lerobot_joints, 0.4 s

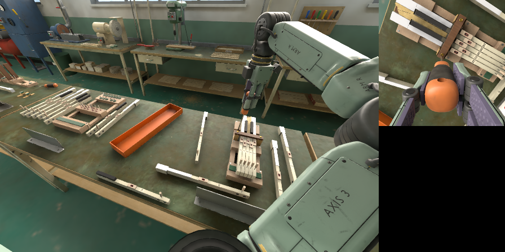R joints 45 118 -83 75 -64 103 96, 776 -25 246, 0 0 -100, -88 -48 0, 31. Torso joints 601. Base. Camera 235 29 539, 71 26 -66, 34 -94 0
{"j1.pos": 45.0, "j2.pos": 118.4, "j3.pos": -83.0, "j4.pos": 74.9, "j5.pos": -63.6, "j6.pos": 103.1, "j7.pos": 96.3, "grip.pos": 26, "t1.pos": 601.2, "forward.pos": 0.0, "left.pos": 0.0, "turn_left.pos": 0.0}

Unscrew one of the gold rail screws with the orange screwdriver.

{"j1.pos": 45.5, "j2.pos": 118.9, "j3.pos": -84.4, "j4.pos": 75.9, "j5.pos": -62.7, "j6.pos": 101.5, "j7.pos": 115.4, "grip.pos": 18, "t1.pos": 600.9, "forward.pos": 0.0, "left.pos": -0.1, "turn_left.pos": 0.0}
